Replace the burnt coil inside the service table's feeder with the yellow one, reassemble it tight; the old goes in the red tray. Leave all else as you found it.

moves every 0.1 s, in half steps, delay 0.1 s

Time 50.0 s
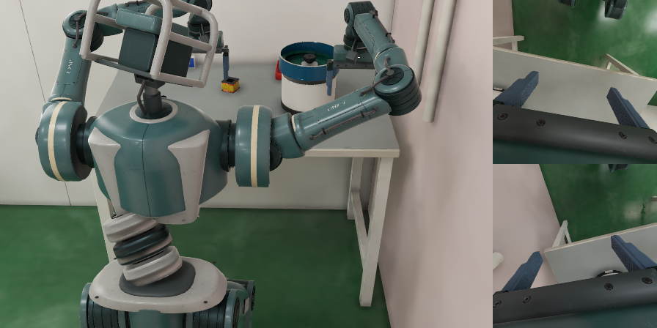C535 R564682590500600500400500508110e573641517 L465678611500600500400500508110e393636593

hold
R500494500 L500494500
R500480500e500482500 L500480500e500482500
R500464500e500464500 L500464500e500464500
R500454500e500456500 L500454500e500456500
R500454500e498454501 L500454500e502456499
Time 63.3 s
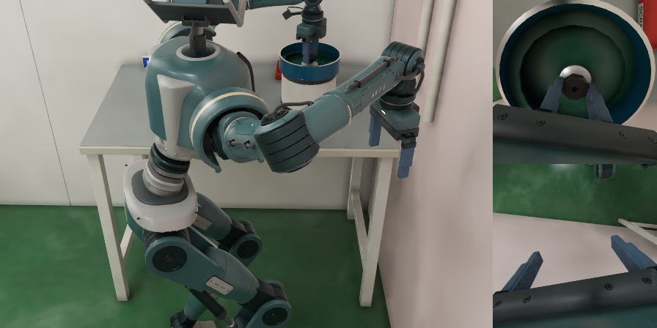C535 R566668493500600500471500596110e511624442 L546700685500600499552501586036e472655692

L498500498502392500500e498496500
L498500498502392500500
L498500498502394500500
L498500498502394500500e500498500
L498500498502392502500
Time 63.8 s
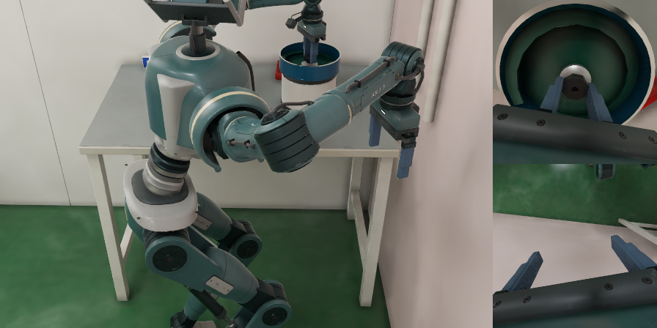C535 R566668493500600500471500596110e511623442 L546700686500600499454501589036e472655692

L497500496502392502500
L497500496502394502500e502496500
L497500496502394502500
L497500496502392502500
L497500496502394502500e500492498
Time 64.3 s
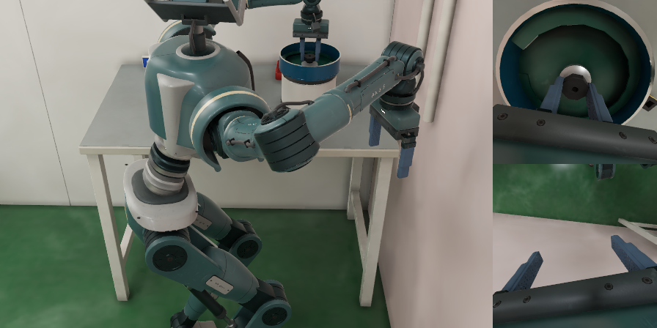C535 R566668493500600500471500596110e511623442 L546700686501600499400501507036e471654692

L499500496502394502500
L499500496500394502500
L499500496500400502500
L499500496500440502500
L499500496500478502500
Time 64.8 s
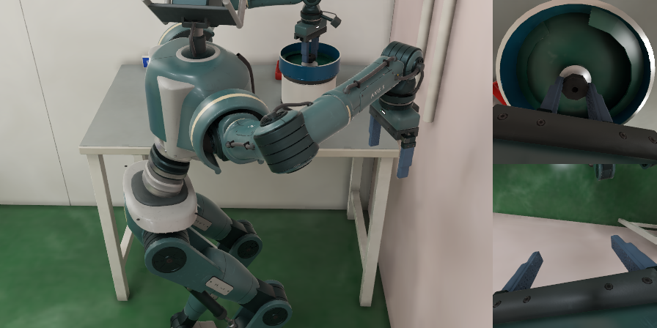C535 R566668493500600500471500596110e511624443 L546700686501600500437501423036e471654692

hold
hold
L500500500500500500500
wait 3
L500500498500526502513
L499500496500552502500
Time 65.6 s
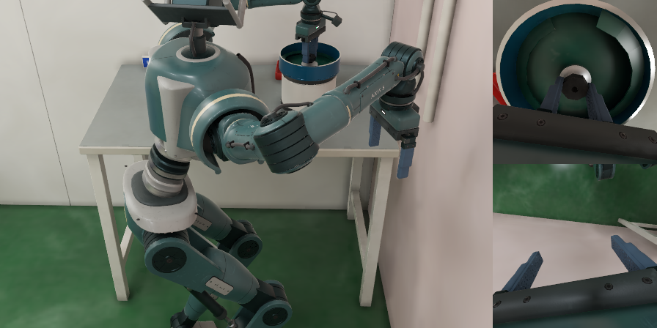C535 R566668493500600500471500596110e511624443 L546700686501600500440501420036e471654692

L500500498500578502500
L500500500500598500500
L500500502500606500500
L500500500500608502500e504498499
L500500500500608502500
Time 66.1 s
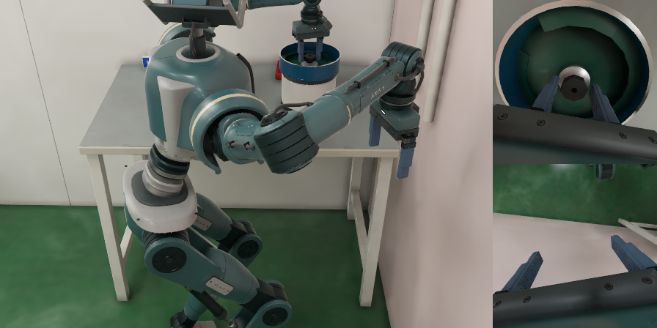C535 R566668493500600500471500596110e511624443 L546700685500600500401500484049e472655692

L502500500498608500500
L500500500498608500500e500500500
L500498500500608500500
L500500500500610500500
L500502500500608502500
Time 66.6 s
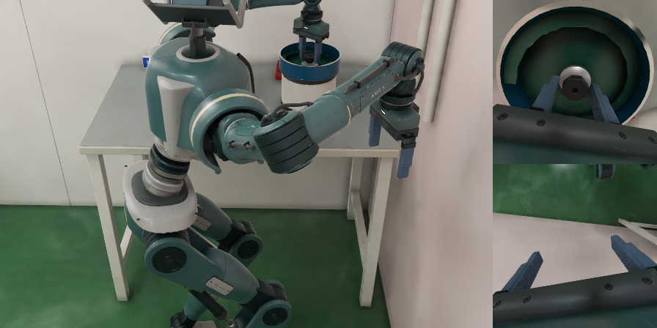C535 R566668493500600500471500596110e511624443 L546700685500600500436500577049e472655692

L500500502500608502500e502498500
L500500500500608500500
L500500500500608500500
L500500500500608500500e502500500
L502500500500608500500
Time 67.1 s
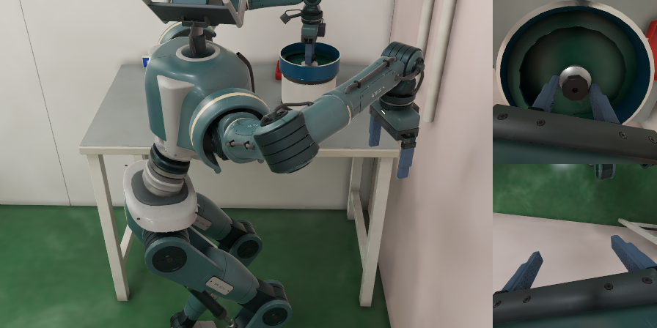C535 R566668493500600500471500596110e511624442 L546700685500600500533500594049e472656692

L500500500500608500500
L500500500500610502500e502500500
L500500500500610500500
L500500500500608500500
L500500502500608500500e502500500
